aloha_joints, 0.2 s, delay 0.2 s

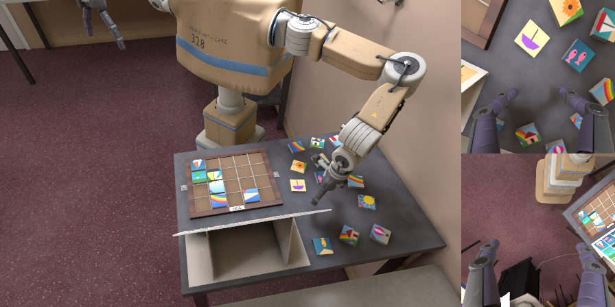R joints 153 16 -123 91 -84 59 60, 351 -209 435, 0 0 -100, 0 100 0, 126, tips 0 -74 146, 0 74 147. L joints 87 88 -107 102 -73 2 89, 220 526 57, -9 -10 -99, -97 24 6, 67, tips 0 43 146, 0 -41 147. Torso joints 532. Base. Camera 817 585 860, -53 -38 -75, -57 82 -1
[1.510, 1.540, -1.868, 1.778, -1.270, 0.036, 1.553, 0.53, 0.000, 0.043, 0.146, 0.000, -0.041, 0.147, 2.679, 0.272, -2.138, 1.581, -1.462, 1.026, 1.048, 1.00, 0.000, -0.074, 0.146, 0.000, 0.074, 0.147, 0.532, 0.000, 0.000, 0.000]

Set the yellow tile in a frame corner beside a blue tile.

[1.570, 1.781, -1.970, 1.606, -1.190, 0.016, 1.581, 0.54, 0.000, 0.042, 0.146, 0.000, -0.042, 0.147, 2.679, 0.270, -2.143, 1.579, -1.458, 1.027, 1.047, 1.00, 0.000, -0.074, 0.146, 0.000, 0.074, 0.147, 0.532, 0.000, 0.000, 0.000]
